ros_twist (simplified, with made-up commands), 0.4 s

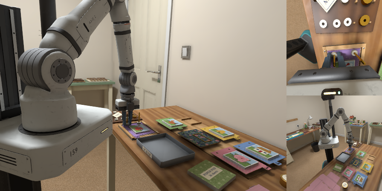R 128 404 26, 0 1 -100, 68 74 1, 19. Base. Camera 477 -403 363, -31 93 -22, 94 32 4

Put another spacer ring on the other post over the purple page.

twist: {linear: {x: 0.000, y: 0.000, z: -0.010}, angular: {x: 0.00, y: 0.00, z: 0.00}}
gripper: {position: 0.011}
cmd_vel: {linear: {x: 0.000, y: 0.000}, angular: {z: 0.000}}
